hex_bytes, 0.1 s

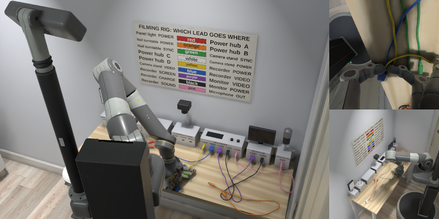R -32 1307 1156, 9 100 -3, 66 -4 75, 4, tips 0 -10 158, 30 125 157, 0 18 160, -30 125 157. Base. Camera 1312, -3 59 81, 100 6 0

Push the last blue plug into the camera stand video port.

800800800800800800FED8008167F6800800800800800800800800800800800800
